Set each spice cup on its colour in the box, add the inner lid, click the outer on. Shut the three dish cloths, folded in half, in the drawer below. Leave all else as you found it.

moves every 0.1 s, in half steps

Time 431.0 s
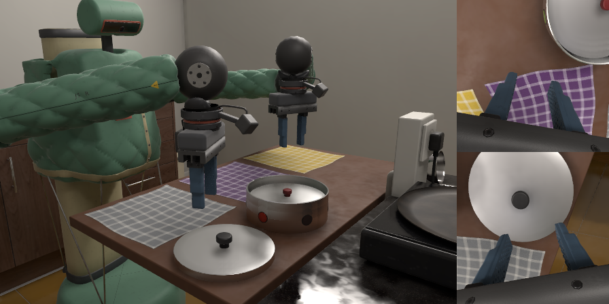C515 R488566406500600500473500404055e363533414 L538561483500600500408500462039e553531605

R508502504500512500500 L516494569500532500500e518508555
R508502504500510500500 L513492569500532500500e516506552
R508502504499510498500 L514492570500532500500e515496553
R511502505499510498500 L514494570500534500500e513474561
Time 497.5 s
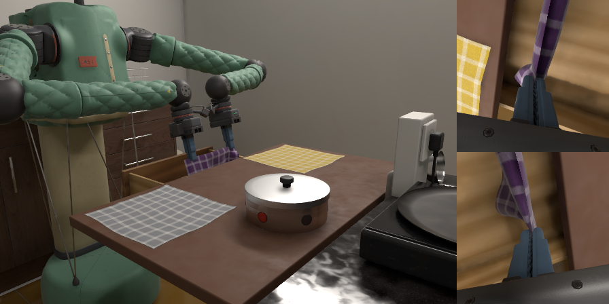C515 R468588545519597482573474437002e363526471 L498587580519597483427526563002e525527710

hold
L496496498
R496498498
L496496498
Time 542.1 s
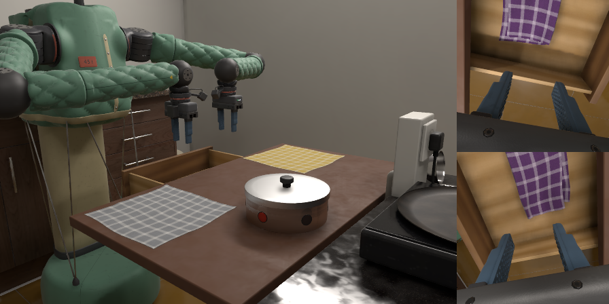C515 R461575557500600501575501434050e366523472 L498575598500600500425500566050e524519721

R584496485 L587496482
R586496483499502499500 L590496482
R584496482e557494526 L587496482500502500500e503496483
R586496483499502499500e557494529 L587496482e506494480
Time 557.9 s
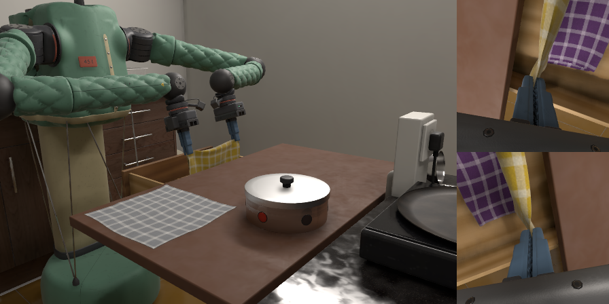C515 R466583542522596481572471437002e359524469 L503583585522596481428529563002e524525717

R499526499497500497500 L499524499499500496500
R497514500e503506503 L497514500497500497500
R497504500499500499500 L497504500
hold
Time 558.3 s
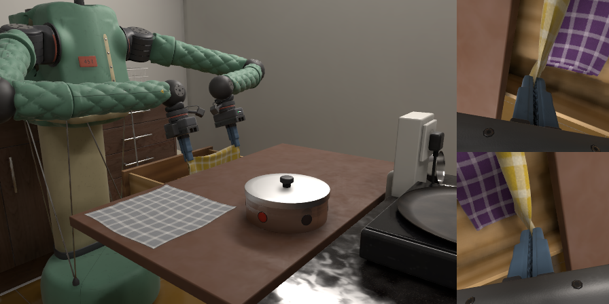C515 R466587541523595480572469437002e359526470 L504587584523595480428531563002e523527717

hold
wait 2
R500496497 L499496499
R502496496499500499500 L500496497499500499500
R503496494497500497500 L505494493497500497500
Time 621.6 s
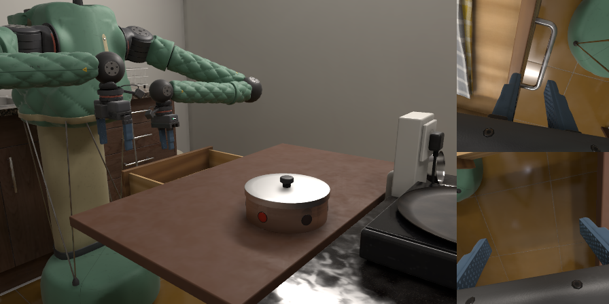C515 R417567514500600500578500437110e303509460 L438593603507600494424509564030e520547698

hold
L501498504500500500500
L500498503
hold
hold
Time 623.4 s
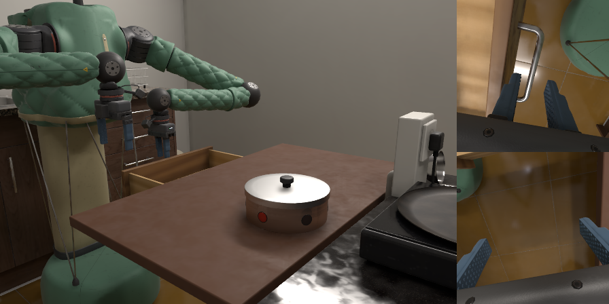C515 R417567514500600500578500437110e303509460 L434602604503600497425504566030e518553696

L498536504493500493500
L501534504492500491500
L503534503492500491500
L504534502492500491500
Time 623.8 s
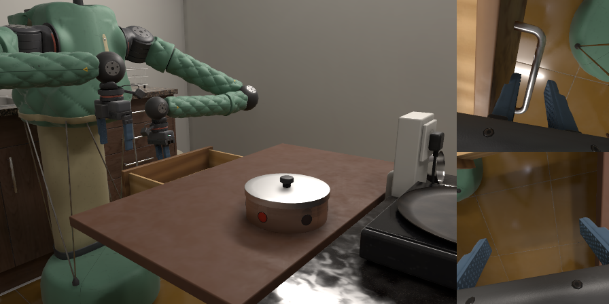C515 R417567514500600500578500437110e303509460 L434610604509599492425512565030e516556699

L507532502490500490500e494506508
L507526502493500490500
L504520502493500493500
L501514501496500496500
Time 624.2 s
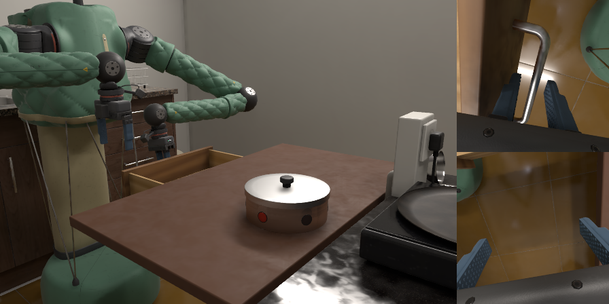C515 R417567514500600500578500437110e303509460 L435616604515598487426520565030e514558700

L501508501497500497500
hold
hold
hold
L500498503500500500493
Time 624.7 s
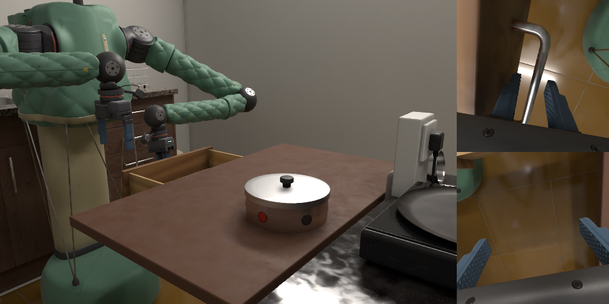C515 R417567514500600500578500437110e303509460 L435616604516598487426521564030e514559700

hold
hold
L499498501500500500493
hold
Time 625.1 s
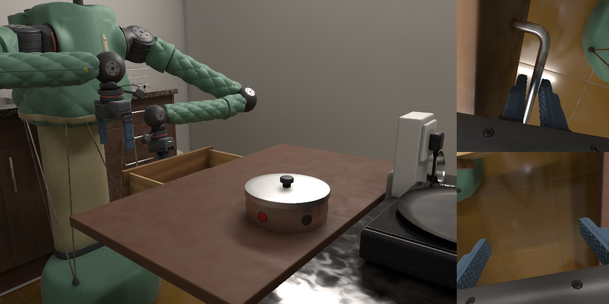C515 R417567514500600500578500437110e303509460 L435616604516598487426521564016e514559701

L500498500500500500493
hold
L500498503500500500497
hold
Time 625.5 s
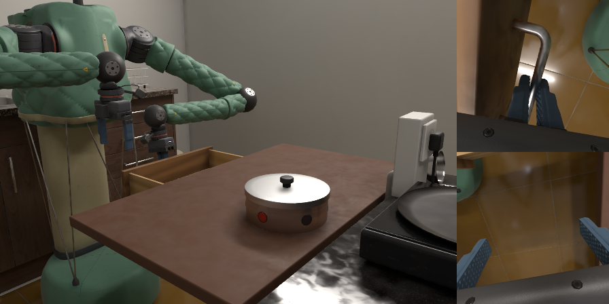C515 R417567514500600500578500437110e303509460 L435616604516598487426521564010e514559700

L500498503500500500497
L500498503500502500497
L500498503500502500497
L500498503500502500497
L500498503499502499497
L500498503499502499497
L500498503500502500500
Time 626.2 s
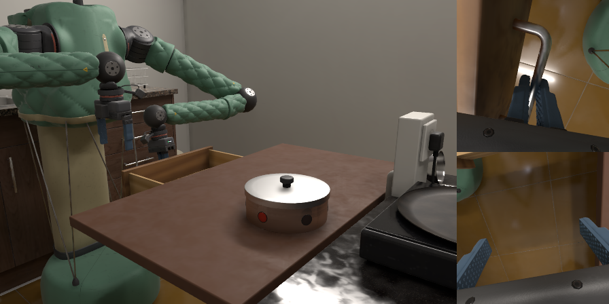C515 R417567514500600500578500437110e303509460 L435616604516598487426521564010e514559701

L501498501
L503498500
L509498495499502499500
L515498489497502497500
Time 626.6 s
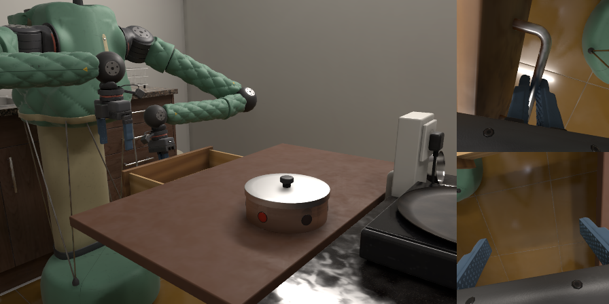C515 R417567514500600500578500437110e303509460 L436616604516598487426521564010e514559701

L523498481496502496500
L529498476495502494500
L534498472493502493500
L534498472493502493500
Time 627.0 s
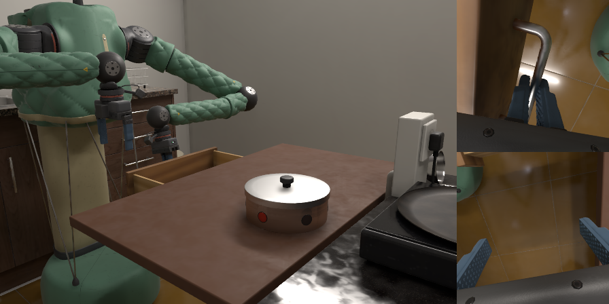C515 R417567514500600500578500437110e303509460 L441616599519597484426525563010e515558700

L535498470493502493500
L534498472493502493500
L534498472493502493500
L534498472495502494500
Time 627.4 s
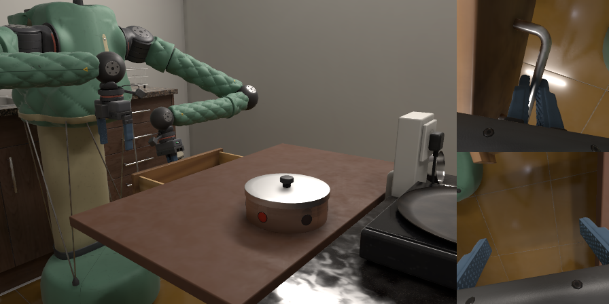C515 R417567514500600500578500437110e303509460 L446616594522596481427529562010e516556699

L534498472495502494500e509484492
L532498470493502493500
L532498470493502493500
L532498470493502493500
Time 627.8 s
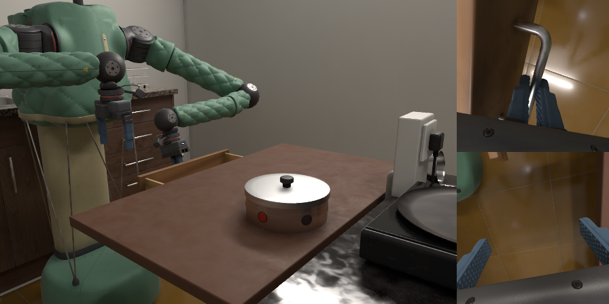C515 R417567514500600500578500437110e303509460 L453616588526594478429534561010e517554698

L532498470493504493500
L532498470495504494500
L532498470495502494500
L534498469493502493500
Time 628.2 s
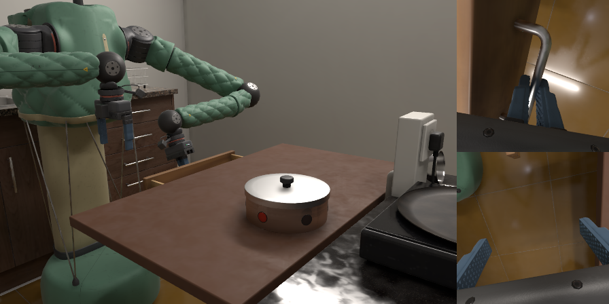C515 R417567514500600500578500437110e303509460 L459616583529592476430538560010e517553697

L534498469493504493500
L532498470493504493500
L532498470493504493500
L531498469495504494500e506490489
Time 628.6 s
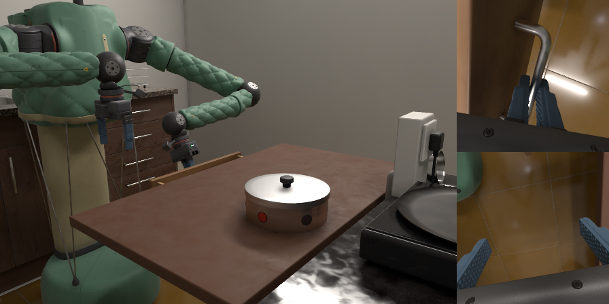C515 R417567514500600500578500437110e303509460 L466616577533590472432543559010e518552696

L531498469495504494500e508488488
L531496469495504494500
L531496469493504493500
L531496469493504493500
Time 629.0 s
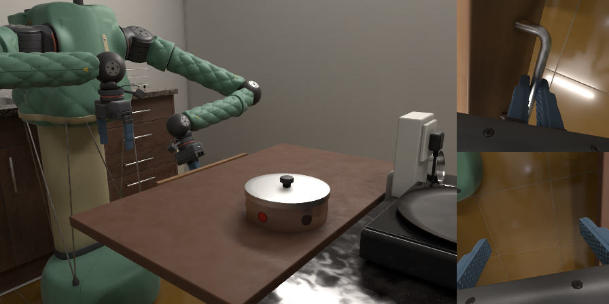C515 R417567514500600500578500437110e303509460 L472616572536588470433547557010e519551694

L531496469493504493500
L531496469495504494500
L531496469495504494500
L531496469492504494500
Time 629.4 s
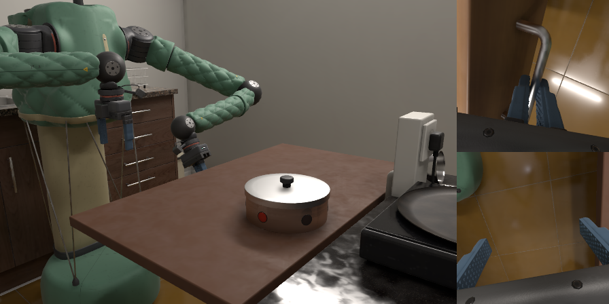C515 R417567514500600500578500437110e303509460 L478616567539586467435551556010e519550693

L528496469493504493500
L529496470493504493500
L527496470495504494500e503494483
L522496474495504494500e505492485
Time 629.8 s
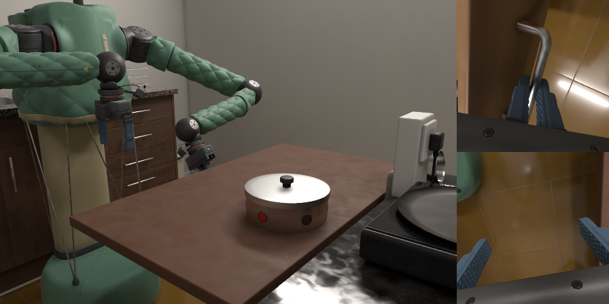C515 R417567514500600500578500437110e303509460 L484616562542583464437555554010e519550691

L518496478
L510496485
L506496489497504497500
hold
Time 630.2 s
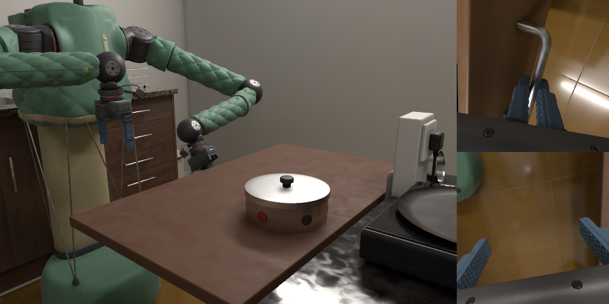C515 R417567514500600500578500437110e303509460 L486616560543582463438557554010e520549690

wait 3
L502496493499504499497
L503496492499504499497
L505496490
L505496490
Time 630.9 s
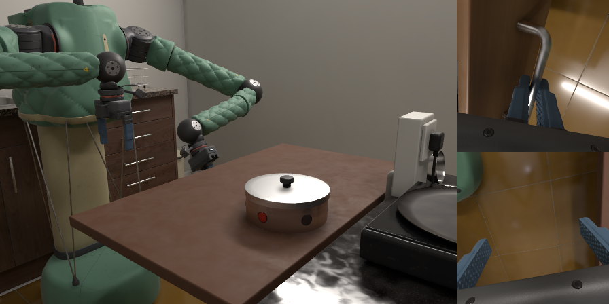C515 R417567514500600500578500437110e303509460 L486616560543582463438557554010e520549690

L506496489
L508496488
L509496486
L509496486
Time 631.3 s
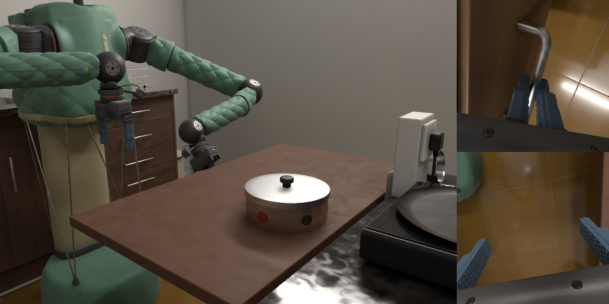C515 R417567514500600500578500437110e303509460 L488616558543582463438557554010e520549690

L509496486
L509496486
L509496486
L508496485
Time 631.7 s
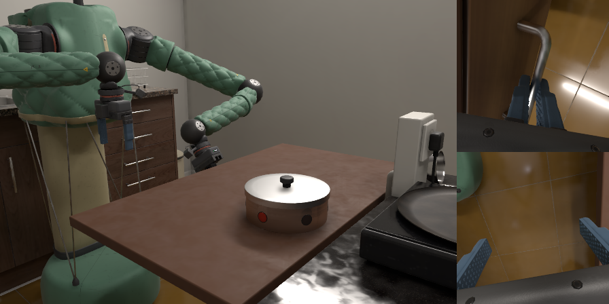C515 R417567514500600500578500437110e303509460 L489616557543582463438557554010e520549689

L508496485
L508496485
L506496486
L506496486
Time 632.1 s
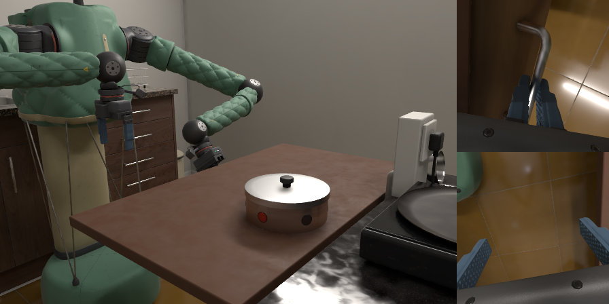C515 R417567514500600500578500437110e303509460 L491616555543582463438557554010e520549688

L508496485
L511496482
L499496499499500499500
L497496500497502497500
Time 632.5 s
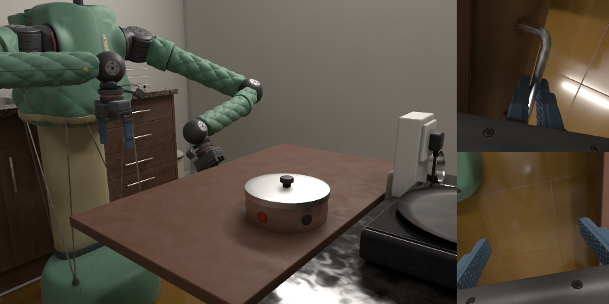C515 R417567514500600500578500437110e303509460 L491616555542583463437556554010e520549688

hold
hold
L497496497
hold
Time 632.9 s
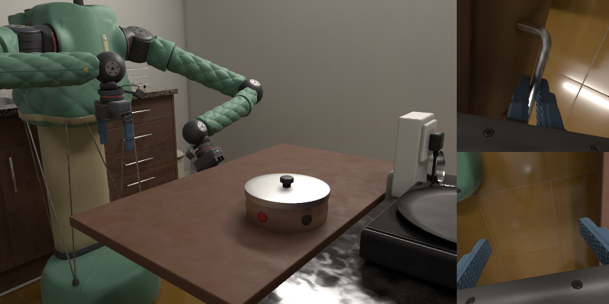C515 R417567514500600500578500437110e303509460 L491616555543582463438557553010e520549688

L500496503500500500500
hold
hold
hold
L499496501500500500522
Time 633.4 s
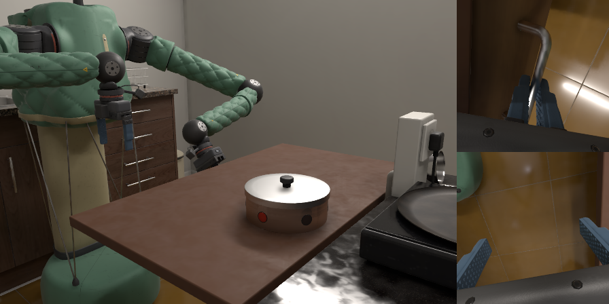C515 R417567514500600500578500437110e303509460 L491616555543582463437557553010e520549688

hold
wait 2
L500498503
hold
hold
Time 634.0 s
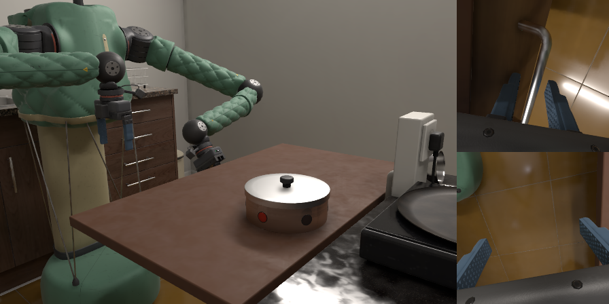C515 R417567514500600500578500437110e303509460 L491616555543582463437557553032e520549688

hold
L496492501499502499500
L490486501499504499500
L486476508499504499500
L484468515
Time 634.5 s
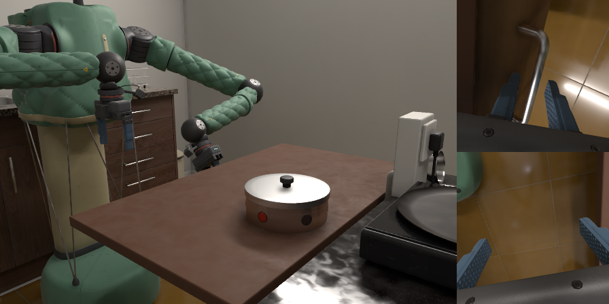C515 R417567514500600500578500437110e303509460 L490614556543582462439558554032e520548689

L478454523
L475448529
L473444536503500503500
L477446540505500506500e511472515
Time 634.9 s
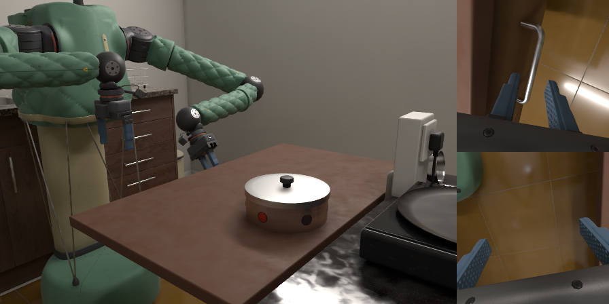C515 R417567514500600500578500437110e303509460 L485606560543582461439558554032e521545692

L481448545507500507500e512466522
L484452548508500509500
L488458543508500509500
L490468534507502507500
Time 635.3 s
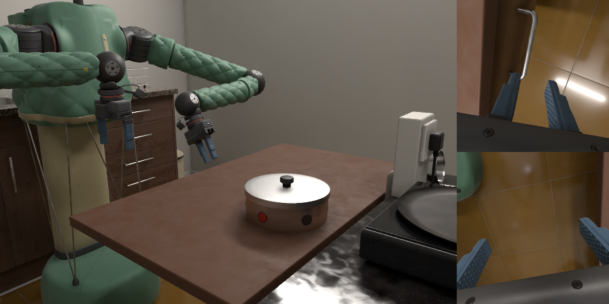C515 R417567514500600500578500437110e303509460 L481594570538586466436551558032e523539697

L492478524
L497486514501500501500
L498492507
hold
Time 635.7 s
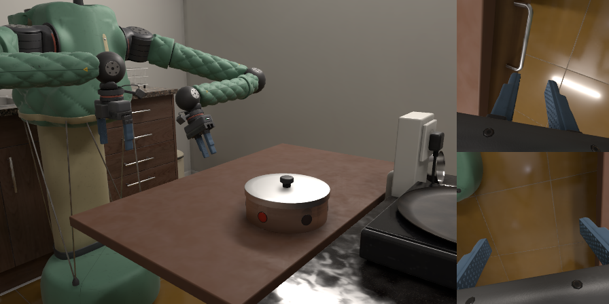C515 R417567514500600500578500437110e303509460 L480592573536588467435548559032e524537700

hold
hold
L503494509501500501540
L506490516503500503540
L513484526505500506540
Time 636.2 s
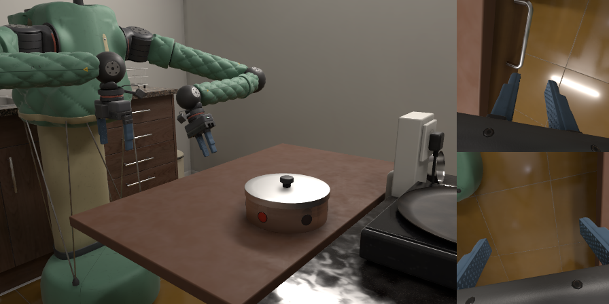C515 R417567514500600500578500437110e303509460 L481591574535588468435547559033e524536701

L518476537508500509540
L526466552511498512540
L530460565512498513537
L533458568512498516500
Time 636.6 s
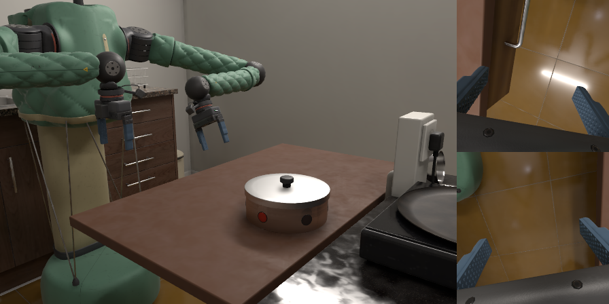C515 R417567514500600500578500437110e303509460 L486585584528593475431538562110e524529712

L534458569513500517500
L536456568515500516500e495452562
L534456569514498515500e492452559
L531456566514498515500
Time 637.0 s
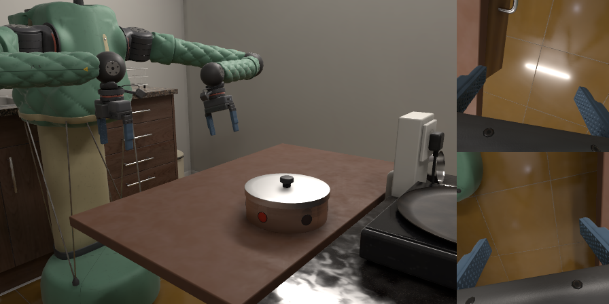C515 R417567514500600500578500437110e303509460 L493577597518597483428525564110e523519727

L533458565514500515500
L528462556512500513500
L522470545510498510500
L514478530507498507500
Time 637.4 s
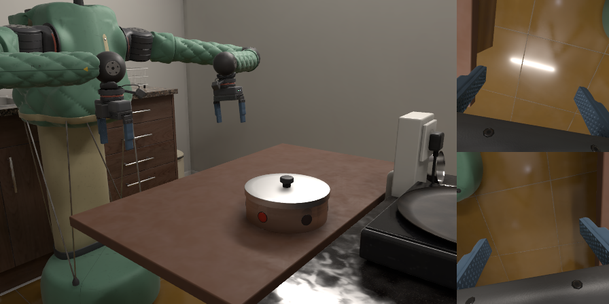C515 R417567514500600500578500437110e303509460 L500569610508599493425511565110e520512738

L509486519
L503492509
hold
hold
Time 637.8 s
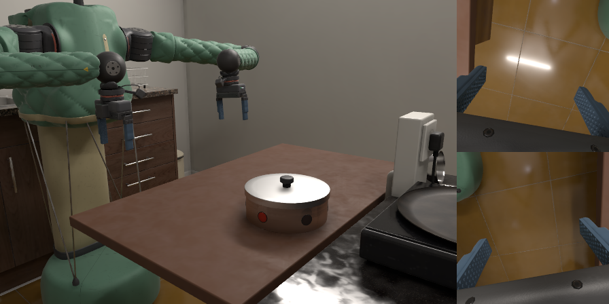C515 R417567514500600500578500437110e303509460 L501567612506600494425509565110e519511740

L497498500
hold
hold
L497498500
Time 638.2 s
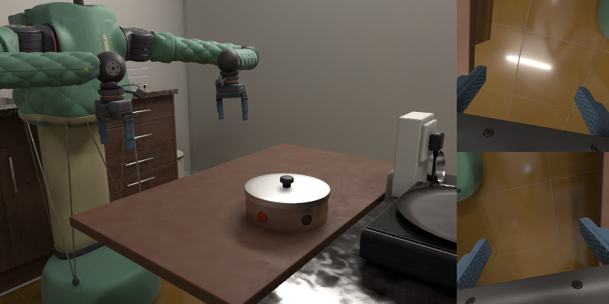C515 R417567514500600500578500437110e303509460 L501567612506600494425509565110e519511740

hold
hold
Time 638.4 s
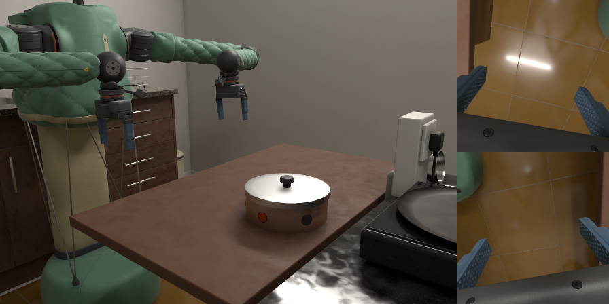C515 R417567514500600500578500437110e303509460 L501567612506600494425509565110e519511740

hold
L497496500
done
